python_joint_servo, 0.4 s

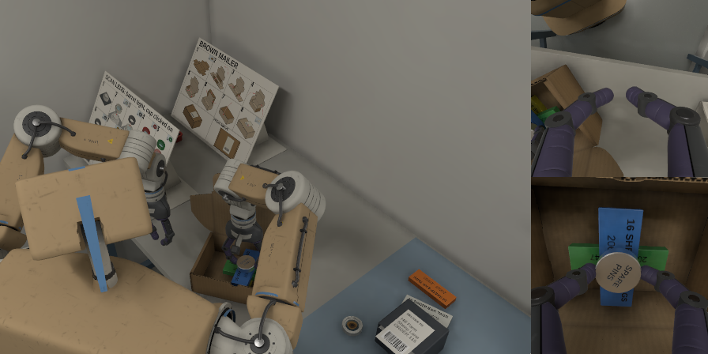R joints 114 -1 -121 79 -63 26 78, 433 -92 865, 0 0 -100, -5 100 -1, 42, tips 0 -31 146, 0 27 146. L joints 123 9 -113 99 -68 27 69, 385 119 930, 0 0 -100, 33 94 0, 12, tips 0 15 146, 0 -14 147. Torso joints 429. Base. Camera -477 -459 1983, 72 25 -65, 32 -95 0
right.servo_j([1.983, -0.019, -2.107, 1.387, -1.102, 0.452, 1.367])
right.gripper.move(0.042)
right.move_thumb(0.000, -0.031, 0.146)
right.move_index(0.000, 0.027, 0.146)
left.servo_j([2.155, 0.157, -1.972, 1.726, -1.185, 0.479, 1.212])
left.gripper.move(0.012)
left.move_thumb(0.000, 0.015, 0.146)
left.move_index(0.000, -0.014, 0.147)
torso.move(0.429)
base.move(0.000, 0.000, 0.000)

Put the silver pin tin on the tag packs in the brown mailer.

right.servo_j([1.983, -0.020, -2.107, 1.386, -1.102, 0.452, 1.366])
right.gripper.move(0.056)
right.move_thumb(0.000, -0.041, 0.146)
right.move_index(0.000, 0.039, 0.147)
left.gripper.move(0.013)
left.move_thumb(0.000, 0.016, 0.146)
left.move_index(0.000, -0.014, 0.146)
